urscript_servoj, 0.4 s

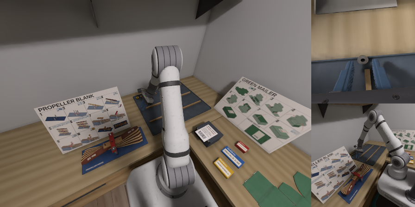R joints 14 35 107 37 54 -133, 556 -11 42, -3 50 -86, 100 5 0, 31. Torso joints 427. Base. Camera -2 118 660, 64 -28 -71, -40 -92 0
servoj([0.2396, 0.6078, 1.8714, 0.6404, 0.9361, -2.3232])
rq_move(183)
set_torso([0.427])
set_base([0.000, 0.000, 0.0000])

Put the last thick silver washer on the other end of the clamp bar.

servoj([0.2298, 0.6203, 1.8823, 0.6550, 0.9141, -2.3348])
